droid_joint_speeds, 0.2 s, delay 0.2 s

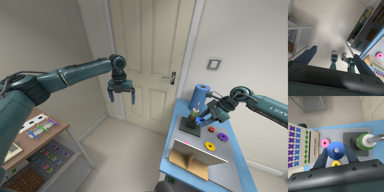R joints 77 53 -77 84 -75 75 -56, 527 -233 173, 5 47 -88, 99 -11 0, 49. L joints 96 38 -87 84 94 -98 47, 524 201 256, 0 0 -100, 0 -100 0, 110. Torso joints 315. Base. Camera 117 14 569, 83 14 -55, 16 -99 0

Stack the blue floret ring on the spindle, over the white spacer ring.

[0.34, -0.31, 0.07, -0.50, -0.05, 0.24, 0.34, 0.58, 0.00, 0.00, 0.00, 0.00, 0.00, 0.00, 0.00, 0.00, 0.000, 0.000, 0.000, 0.00]
